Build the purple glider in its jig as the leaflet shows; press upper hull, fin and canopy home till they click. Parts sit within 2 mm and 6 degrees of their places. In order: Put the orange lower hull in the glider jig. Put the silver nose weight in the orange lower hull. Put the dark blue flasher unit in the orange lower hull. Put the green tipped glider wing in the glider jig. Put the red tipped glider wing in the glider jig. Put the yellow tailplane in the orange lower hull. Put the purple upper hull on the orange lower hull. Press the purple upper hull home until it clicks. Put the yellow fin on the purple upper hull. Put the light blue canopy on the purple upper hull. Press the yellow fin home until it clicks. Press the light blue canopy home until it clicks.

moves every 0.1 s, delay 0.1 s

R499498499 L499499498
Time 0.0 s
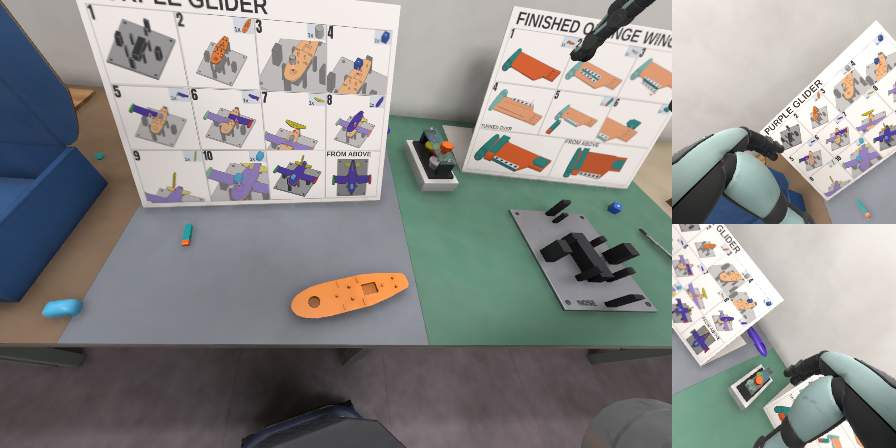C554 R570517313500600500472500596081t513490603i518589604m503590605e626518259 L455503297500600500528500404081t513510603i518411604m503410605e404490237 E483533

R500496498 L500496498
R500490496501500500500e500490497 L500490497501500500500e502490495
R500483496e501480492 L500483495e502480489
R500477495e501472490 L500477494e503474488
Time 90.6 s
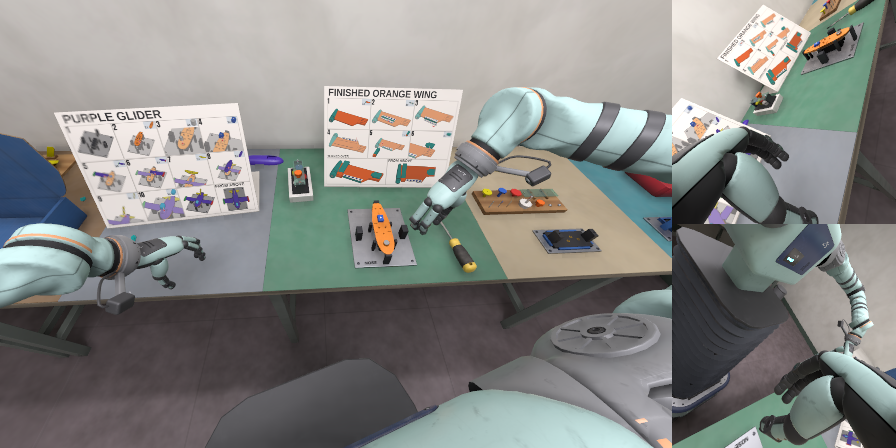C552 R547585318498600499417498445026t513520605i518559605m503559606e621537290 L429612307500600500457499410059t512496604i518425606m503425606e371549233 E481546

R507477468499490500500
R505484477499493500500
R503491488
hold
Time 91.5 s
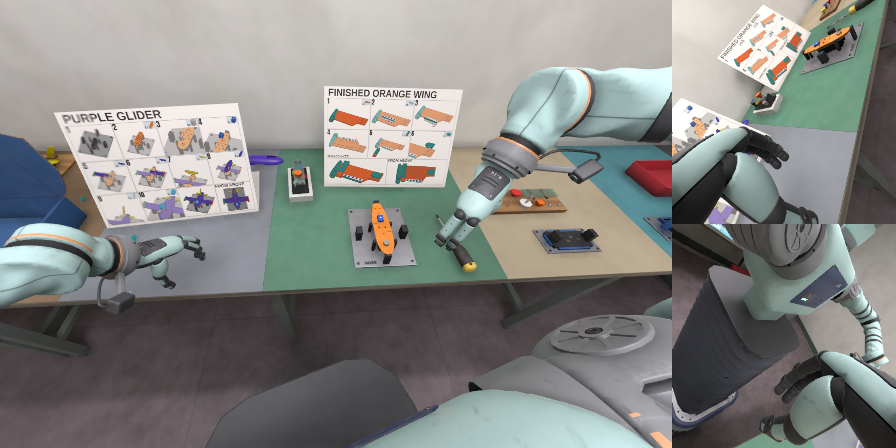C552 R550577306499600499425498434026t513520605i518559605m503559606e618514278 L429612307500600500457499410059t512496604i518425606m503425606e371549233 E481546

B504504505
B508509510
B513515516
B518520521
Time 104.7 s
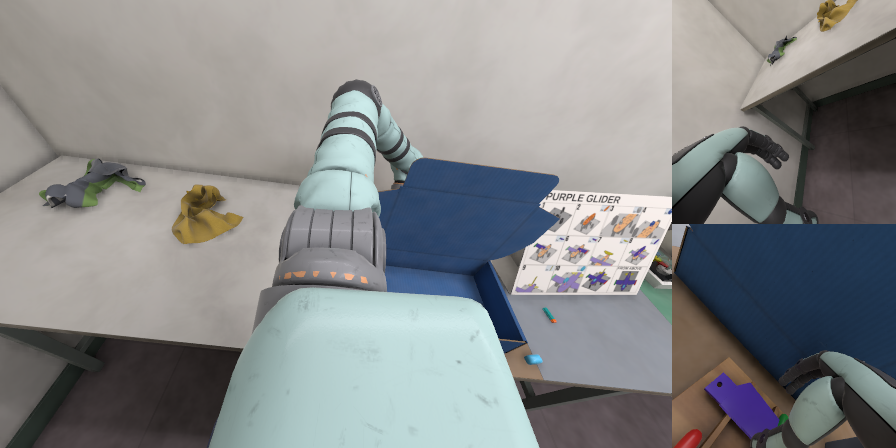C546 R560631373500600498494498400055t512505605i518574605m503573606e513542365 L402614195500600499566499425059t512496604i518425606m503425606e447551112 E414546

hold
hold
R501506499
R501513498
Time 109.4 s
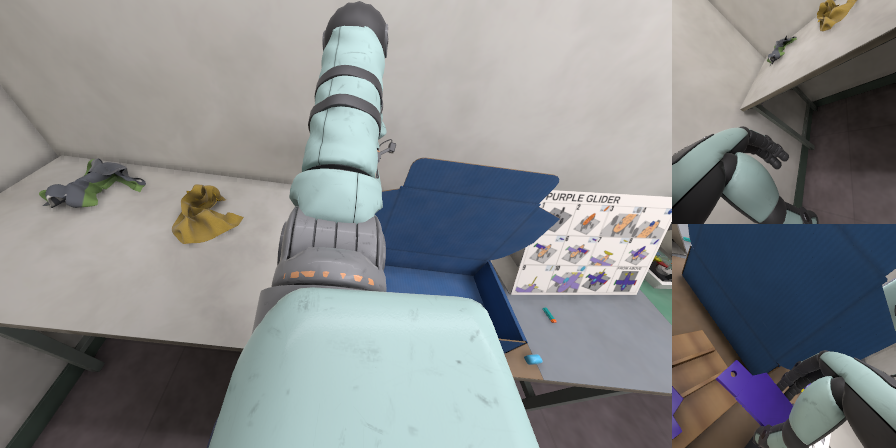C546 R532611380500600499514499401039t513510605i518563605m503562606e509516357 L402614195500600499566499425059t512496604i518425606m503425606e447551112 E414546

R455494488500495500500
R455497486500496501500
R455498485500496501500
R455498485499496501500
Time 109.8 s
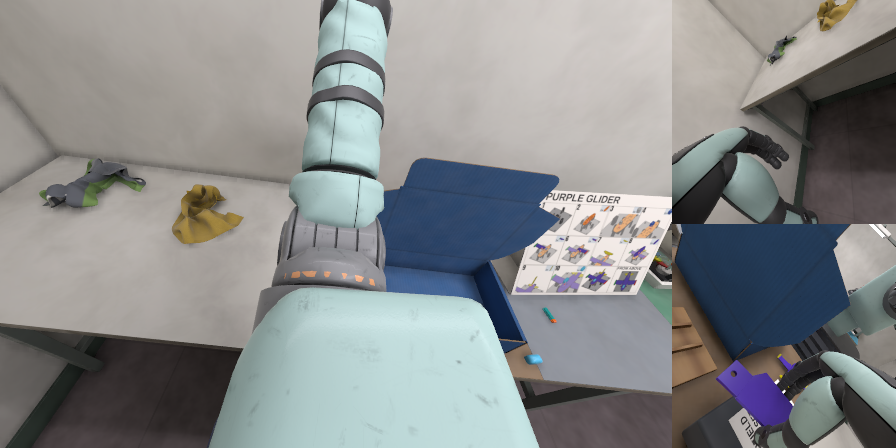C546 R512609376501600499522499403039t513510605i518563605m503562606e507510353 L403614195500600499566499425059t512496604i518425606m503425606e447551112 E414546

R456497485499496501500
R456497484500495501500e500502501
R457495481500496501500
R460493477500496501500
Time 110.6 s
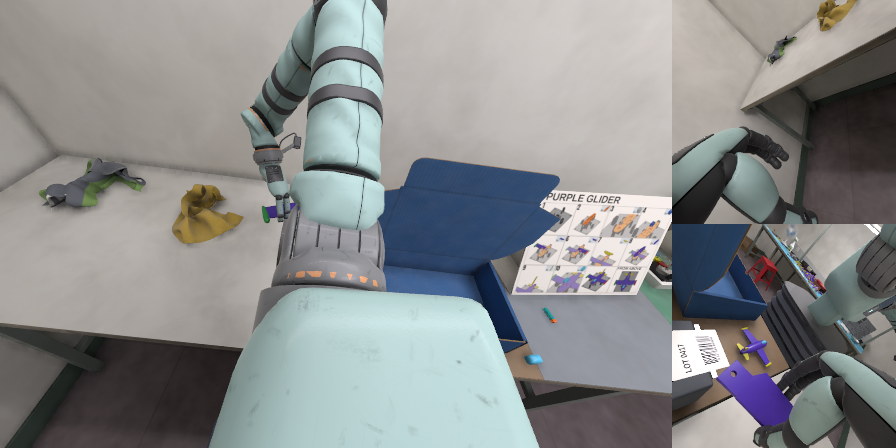C546 R476605357501600499535499406039t513510605i518563605m503562606e506508352 L403614195500600499566499425059t512496604i518425606m503425606e448551112 E414546

R482482459499499500500
R484481458499498500500
R484481458
R484481458499499501500
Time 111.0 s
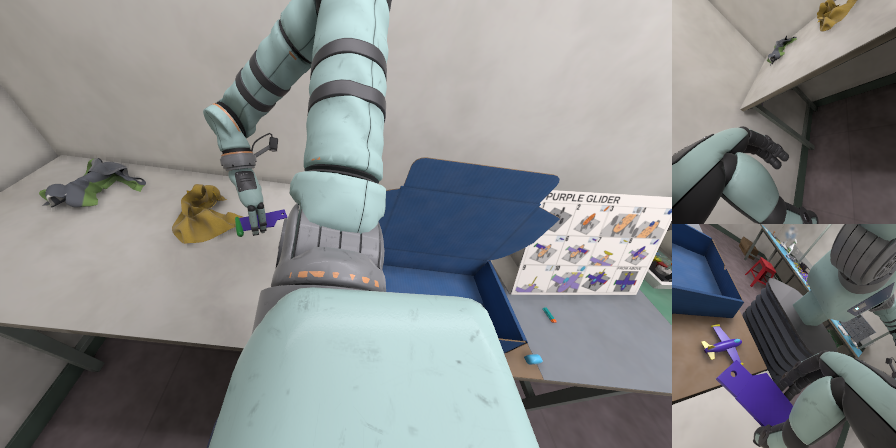C546 R467597339501600499538499407039t513510605i518563605m503562606e506504349 L403614195500600499566499425059t512496604i518425606m503425606e448551112 E414546

R484482458499498500500
R484482459
R484482459499499501500
R484483461499499501500
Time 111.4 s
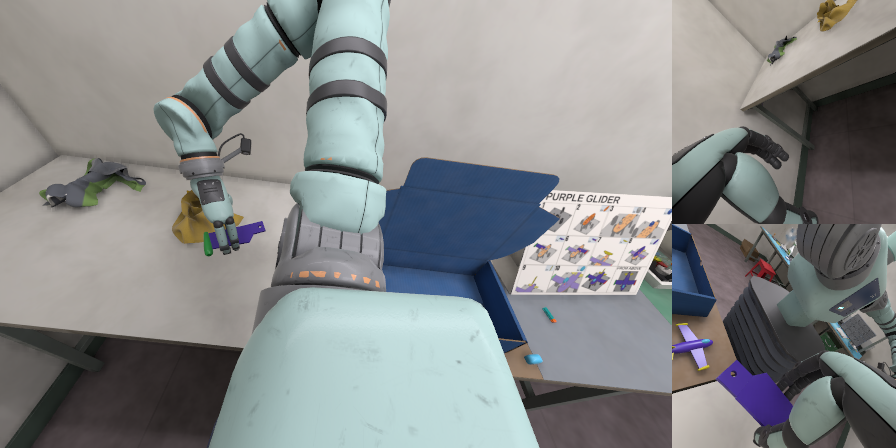C546 R459590321501600500540499408039t513510605i518563605m503562606e505504348 L403614195500600499566499425059t512496604i518425606m503425606e448551112 E414546

R487486468e491517513
R492489477498500500500
R497494488
R500497496
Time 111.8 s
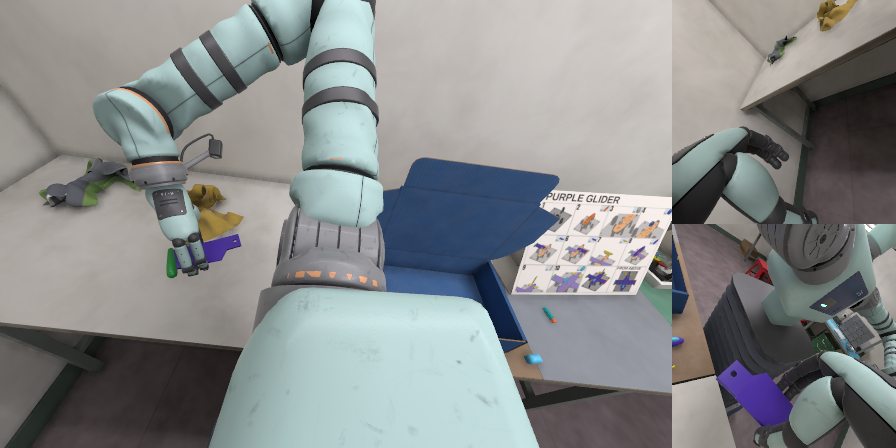C546 R454584307501600500542499409039t513510605i518563605m503562606e502509352 L403614195500600500566499425059t512496604i518425606m503425606e448551112 E414546

hold
hold
R501499500
B498500500
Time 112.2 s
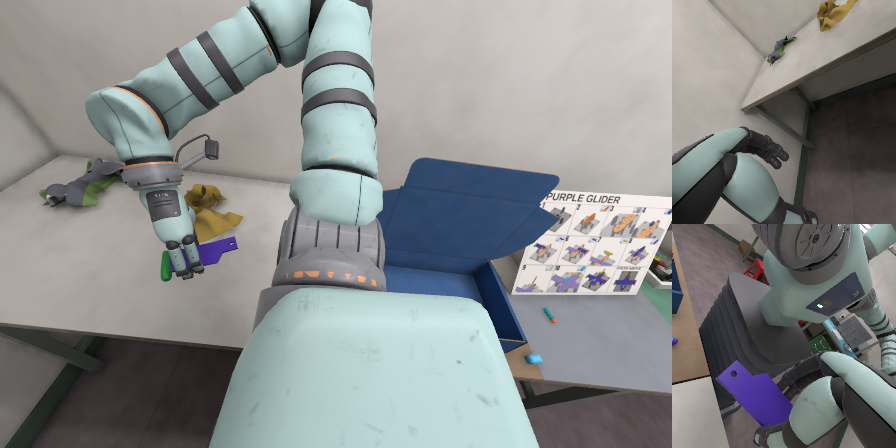C546 R453583306501600498541498409039t513510605i518563605m503562606e501510353 L403614195500600500566500425059t512496604i518425606m503425606e448551112 E414546

B493500500
B488500499
B484500499
B479499498
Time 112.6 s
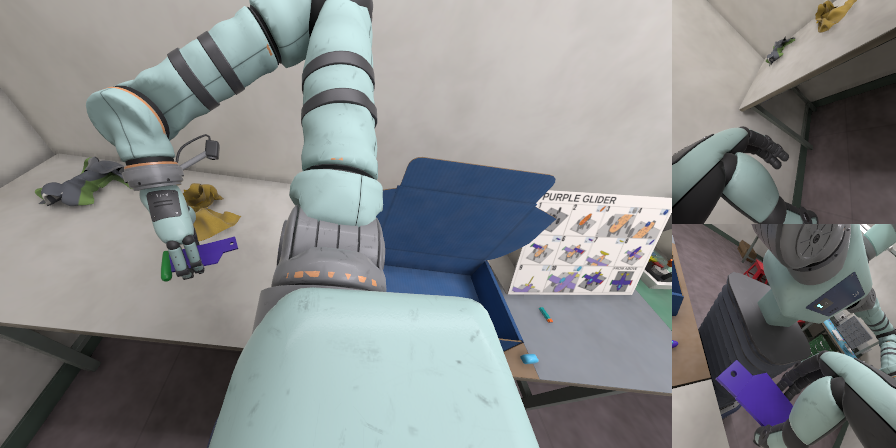C546 R454583306501600498541498409039t513510605i518563605m503562606e502509353 L404614195500600500566499425059t512496604i518425606m503425606e448551112 E414546

B474499498
B470500498
B465500498
B461499497
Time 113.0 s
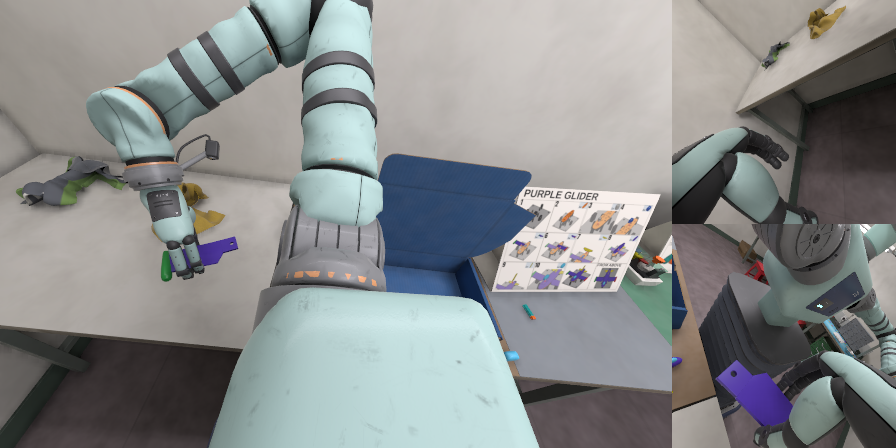C546 R454583306501600498541498409039t513510605i518563605m503562606e500509352 L403614194500600499566499425059t512496604i518425606m503425606e447551112 E414546

B457499497
B454499497
B450499497
B446499496
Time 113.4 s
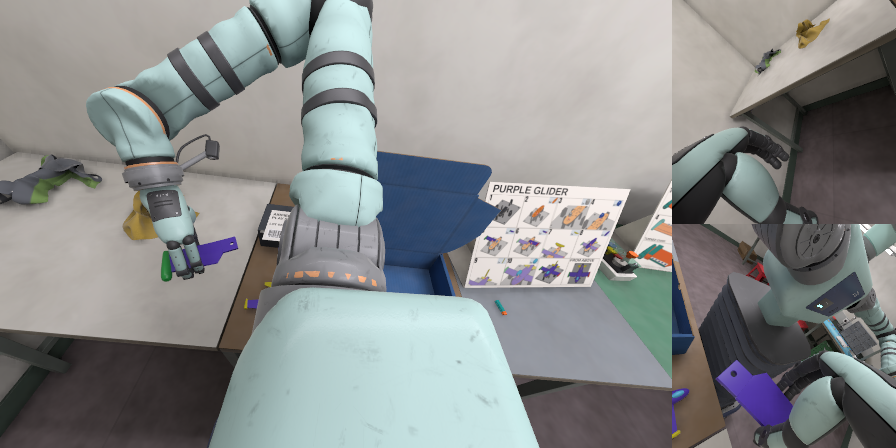C546 R454583306501600498541498409039t513510605i518563605m503562606e499510353 L403614195500600500566499425059t512496604i518425606m503425606e446551112 E414546

B443500496
B440500496
B437499496
B435499496
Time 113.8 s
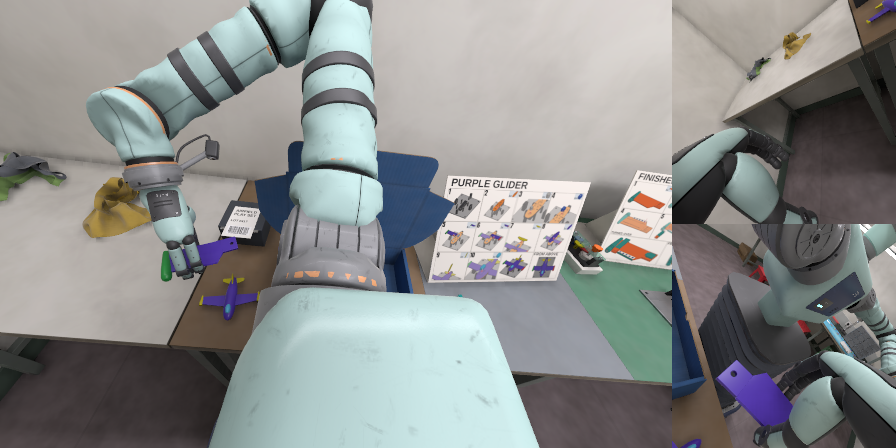C546 R454583306501600498541498409039t513510605i518563605m503562606e498510353 L403614195500600500566499425059t512496604i518425606m503425606e445551112 E414546

B433499495
B431499495
B430499495
B428499495
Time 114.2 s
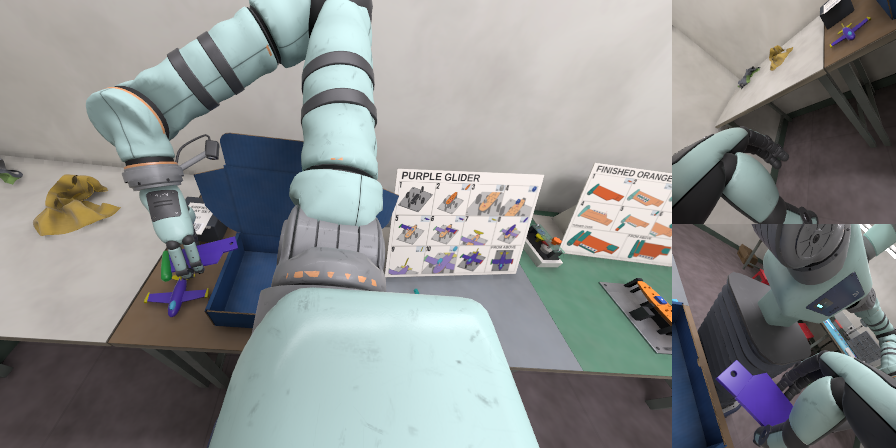C546 R454583306501600498541498409039t513510605i518563605m503562606e497510353 L403614195500600500566499425059t512496604i518425606m503425606e444551112 E414546

B427499495
B427499495
B426499495
B426499495
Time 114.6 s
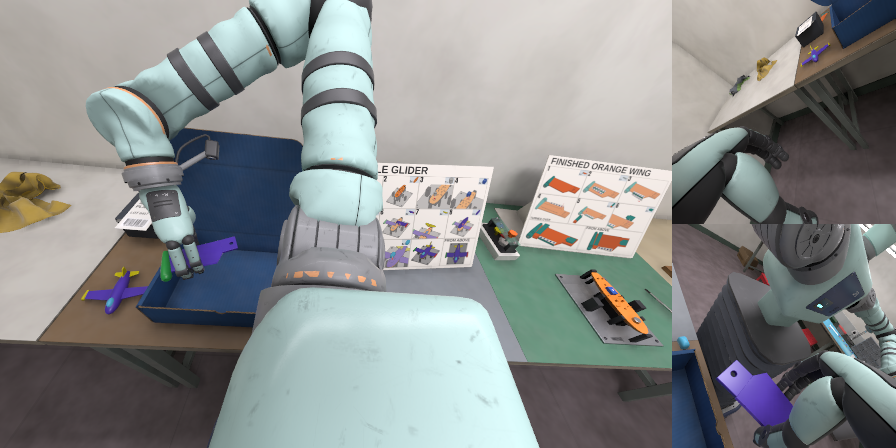C546 R453583306501600498541498409039t513510605i518563605m503562606e497510353 L403614195500600500566500425059t512496604i518425606m503425606e444551112 E414546

B426499495
B427499495
B428499495
B430499495
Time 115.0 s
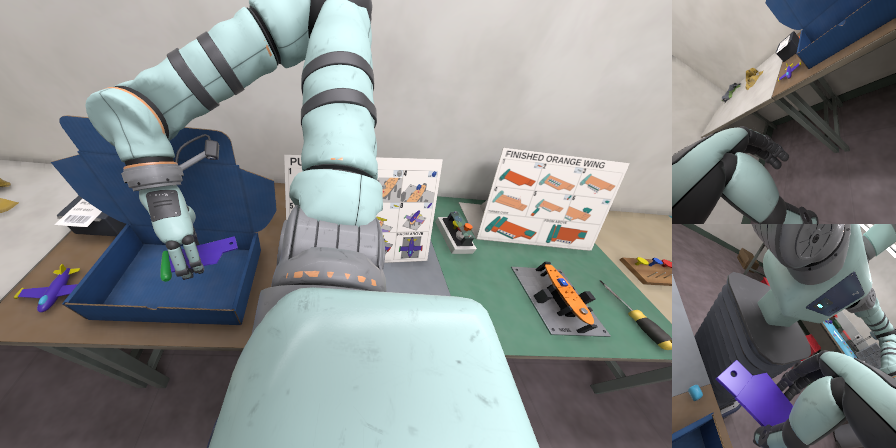C546 R453583306501600498541498409039t513510605i518563605m503562606e497510353 L403614195500600500566500425059t512496604i518425606m503425606e444551112 E414546

B431499495
B432499496
B435499496
B438499496
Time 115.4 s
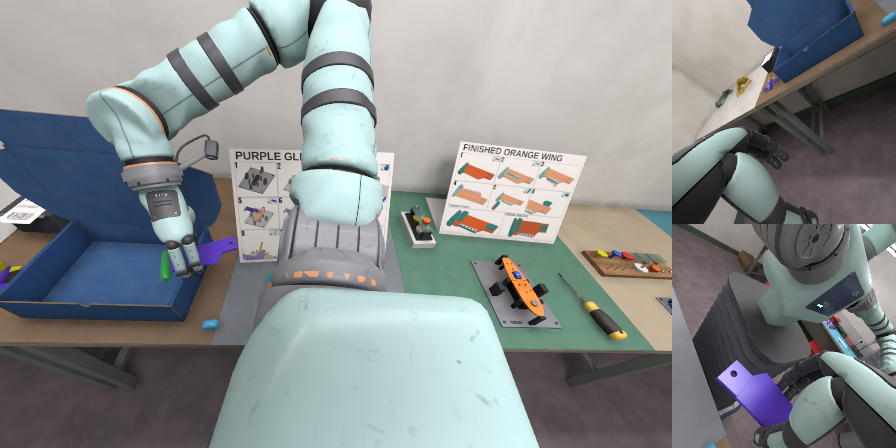C546 R453583306501600498541498409039t513510605i518563605m503562606e497510353 L403614195500600500566499425059t512496604i518425606m503425606e444551112 E414546

B440499496
B442499496
B446499496
B449499496
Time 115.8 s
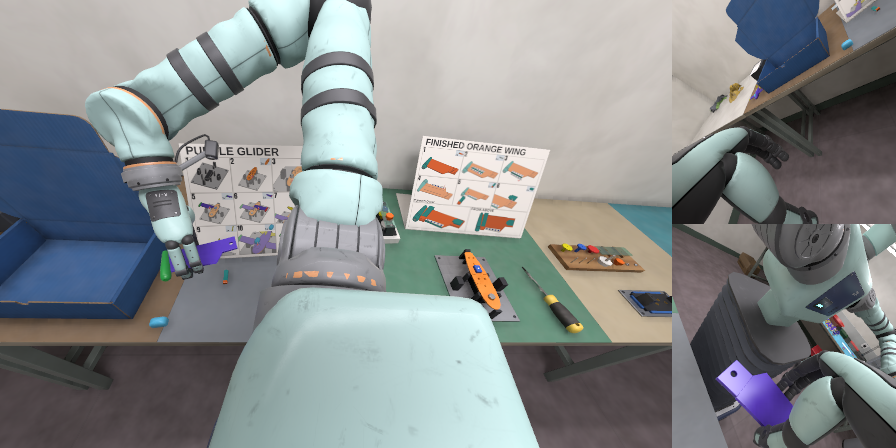C546 R453583306501600498541498409039t513510605i518563605m503562606e498510353 L403614195500600500566500425059t512496604i518425606m503425606e445551112 E414546

Rm501495498 B453500497
B457500497
B461499497
B465499498
